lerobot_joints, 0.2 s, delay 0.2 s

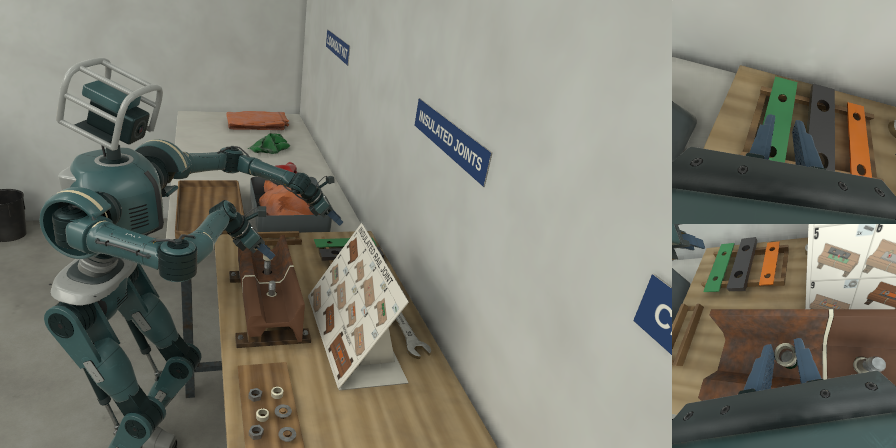R joints 90 14 -93 110 -130 65 66, 454 106 159, 53 43 -73, 64 -77 0, 28. L joints 63 68 -66 89 -136 58 57, 599 488 120, 65 30 -69, 43 -90 2, 26. Torso joints 394. Base. Camera 890 -1323 1018, -15 88 -45, 97 21 9
{"right_j1.pos": 89.8, "right_j2.pos": 14.0, "right_j3.pos": -93.2, "right_j4.pos": 110.0, "right_j5.pos": -130.0, "right_j6.pos": 65.5, "right_j7.pos": 65.9, "right_grip.pos": 26, "left_j1.pos": 63.1, "left_j2.pos": 67.7, "left_j3.pos": -66.2, "left_j4.pos": 89.5, "left_j5.pos": -136.4, "left_j6.pos": 57.9, "left_j7.pos": 57.0, "left_grip.pos": 23, "t1.pos": 393.9, "forward.pos": 0.0, "left.pos": 0.0, "turn_left.pos": 0.0}

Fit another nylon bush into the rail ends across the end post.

{"right_j1.pos": 89.0, "right_j2.pos": 14.5, "right_j3.pos": -93.6, "right_j4.pos": 110.1, "right_j5.pos": -131.1, "right_j6.pos": 64.4, "right_j7.pos": 65.7, "right_grip.pos": 15, "left_j1.pos": 63.0, "left_j2.pos": 67.7, "left_j3.pos": -66.2, "left_j4.pos": 89.5, "left_j5.pos": -136.4, "left_j6.pos": 57.9, "left_j7.pos": 57.0, "left_grip.pos": 23, "t1.pos": 394.0, "forward.pos": 0.0, "left.pos": 0.1, "turn_left.pos": 0.0}
